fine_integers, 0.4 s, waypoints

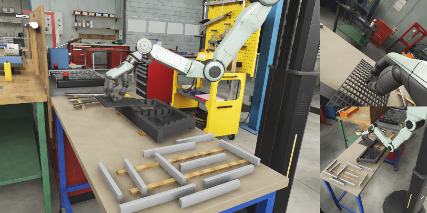R 731 50 115, 4 1 -100, 93 36 4, 6, tips 20 43 148, 31 68 149, 8 68 150, -13 52 67. Base. Camera 667 1161 398, -12 -95 -28, -99 11 5
73124,5025,11545,17678,25669,508,615,1981,4308,14826,3129,6830,14947,809,6835,14987,-1346,5176,6749,0,0,0

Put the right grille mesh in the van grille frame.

65827,-688,11215,17425,25885,390,0,2270,6658,13894,2897,5712,14508,702,5620,14415,-1345,5216,6743,0,0,1
